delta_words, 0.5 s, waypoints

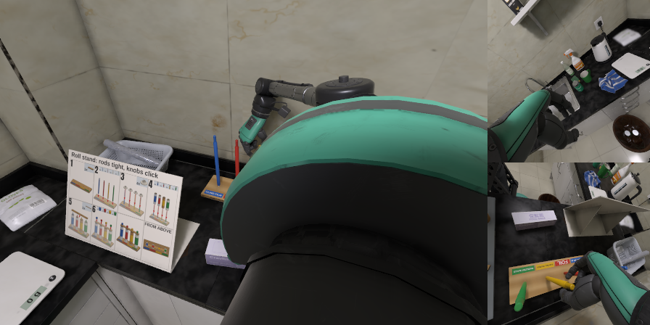R 53 485 669, 30 94 16, -84 34 -43, 11, tips 15 29 124, 16 66 125, 6 43 74, -10 40 66, -21 39 60. L -479 255 -180, 1 100 -1, 95 -1 -32, 30, tips 15 -24 125, 24 -69 126, 6 -69 126, -10 -41 66, -21 -39 59. Base. Head -63 38. Camera 1508, 0 62 78, 100 0 0

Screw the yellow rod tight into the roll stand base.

R right 1 near 1 ccw 15 close 1t500500500i500500500m500500500r500500500l500500500 L right 0 close 1t500500500i500501500r500500500l500500499 B500500500
